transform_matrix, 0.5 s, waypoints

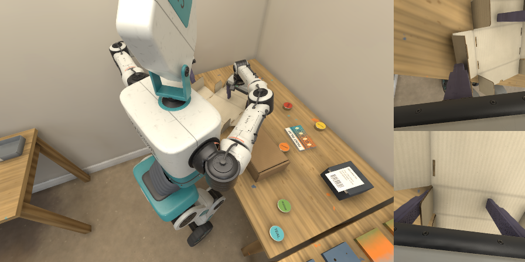R 542 119 16, 14 2 -99, -16 99 0, 128. L 399 368 85, 6 -41 -91, 14 -90 42, 0. Base. Camera -114 -381 794, 34 50 -80, 79 -62 -6
right matrix: -0.978 -0.156 0.138 0.542 -0.154 0.988 0.023 0.119 -0.140 0.001 -0.990 0.016; gripper: 0.128
left matrix: 0.988 0.141 0.063 0.399 0.155 -0.897 -0.414 0.368 -0.002 0.419 -0.908 0.085; gripper: 0.000
base: 0.000 0.000 0.000

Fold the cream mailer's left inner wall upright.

right matrix: -0.979 -0.153 0.136 0.541 -0.151 0.988 0.022 0.120 -0.138 0.001 -0.990 0.013
left matrix: 0.988 0.147 0.047 0.414 0.154 -0.939 -0.307 0.277 -0.001 0.310 -0.951 0.113
